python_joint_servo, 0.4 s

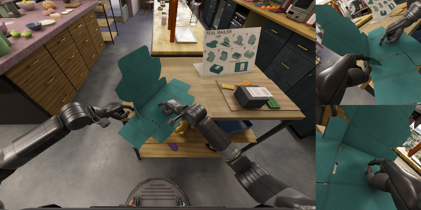R joints 22 23 -36 107 25 -57 13, 483 -51 841, 20 20 -96, 83 48 28, 0, tips 33 78 94, 29 111 121, 5 40 64, -10 37 58, -22 37 54. L joints 25 58 -37 128 49 -54 33, 399 164 907, 5 -27 -96, -90 41 -16, 0, tips 32 -78 95, 28 -108 122, 6 -40 64, -9 -38 59, -22 -38 55. Torso joints 313. Base. Head 0 49. Camera 79 1 1400, 64 0 -77, 0 -100 0
right.servo_j([0.391, 0.399, -0.620, 1.874, 0.443, -0.989, 0.231])
right.gripper.move(0.000)
right.move_thumb(0.033, 0.078, 0.094)
right.move_index(0.029, 0.111, 0.121)
right.move_middle(0.005, 0.040, 0.064)
right.move_ring(-0.010, 0.037, 0.058)
right.move_little(-0.022, 0.037, 0.054)
left.servo_j([0.428, 1.010, -0.637, 2.233, 0.854, -0.949, 0.583])
left.gripper.move(0.000)
left.move_thumb(0.032, -0.078, 0.095)
left.move_index(0.028, -0.108, 0.122)
left.move_middle(0.006, -0.040, 0.064)
left.move_ring(-0.009, -0.038, 0.059)
left.move_little(-0.022, -0.038, 0.055)
torso.move(0.313)
base.move(0.000, 0.000, 0.000)
head.move(0.000, 0.850)

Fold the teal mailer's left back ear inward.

right.servo_j([0.401, 0.393, -0.630, 1.857, 0.445, -1.016, 0.230])
right.move_index(0.028, 0.101, 0.124)
right.move_ring(-0.010, 0.038, 0.059)
left.servo_j([0.645, 0.660, -0.798, 2.224, 0.467, -1.495, 0.828])
left.move_index(0.030, -0.110, 0.121)
head.move(0.002, 0.849)
